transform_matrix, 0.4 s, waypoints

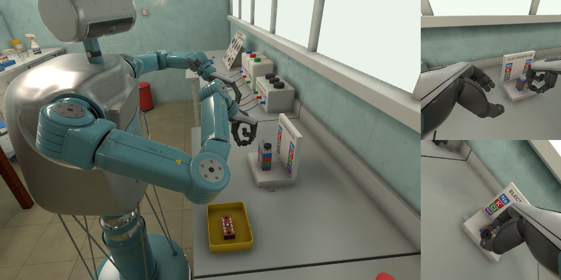R 498 10 118, 0 -1 -100, 99 17 0, 9, tips 15 30 124, 15 64 125, 7 43 65. L 466 185 193, 0 -65 -76, -100 0 0, 43, tips 15 -17 125, 21 -75 125, 4 -76 126. Base. Camera 351 -695 561, 4 86 -51, 100 -8 -6
right matrix: -0.172 0.985 -0.001 0.498 0.985 0.172 -0.007 0.010 -0.007 -0.002 -1.000 0.118; gripper: 0.009; thumb: 0.015 0.030 0.124; index: 0.015 0.064 0.125; middle: 0.007 0.043 0.065
left matrix: 0.002 -1.000 -0.002 0.466 -0.763 0.000 -0.646 0.185 0.646 0.003 -0.763 0.193; gripper: 0.043; thumb: 0.015 -0.017 0.125; index: 0.021 -0.075 0.125; middle: 0.004 -0.076 0.126
base: 0.000 0.000 0.000

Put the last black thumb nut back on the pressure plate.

right matrix: -0.104 0.995 -0.003 0.552 0.995 0.104 -0.008 0.009 -0.008 -0.004 -1.000 0.153; gripper: 0.000; thumb: 0.016 0.043 0.120; index: 0.017 0.051 0.121; middle: 0.007 0.044 0.063
left gripper: 0.044; middle: 0.005 -0.076 0.125
